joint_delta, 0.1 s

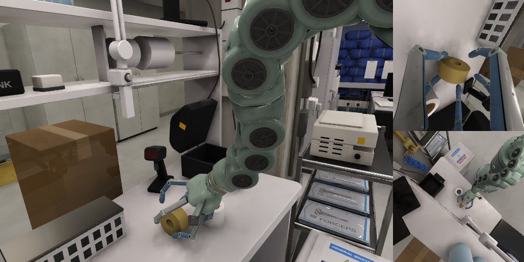R joints -26 17 -21 32 -9 -17 71, 489 350 906, 49 49 -72, 83 -1 56, 90, tips 0 -52 191, 48 -16 192, 30 41 191, -30 41 191, -49 -16 192. Torso joints 227. Camera -64 380 1331, 94 -17 -31, -19 -98 -3

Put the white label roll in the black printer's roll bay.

R490492506507487497504501t500500500i501500500m500500500r500500500l500500500
